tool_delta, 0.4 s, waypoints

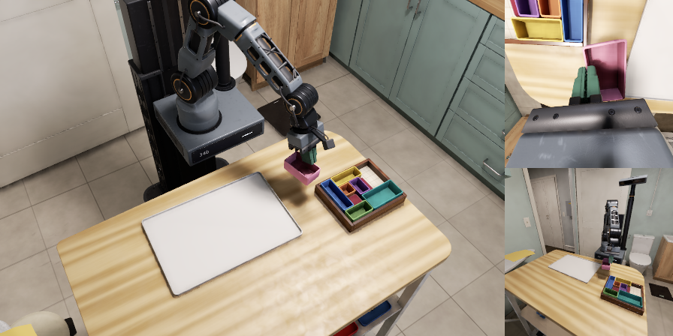R 164 943 825, 19 95 -23, -73 -2 -69, 2. Base. Camera 1930, 0 77 64, 100 0 0

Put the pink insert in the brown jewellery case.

R597367531494501519498 B500500500
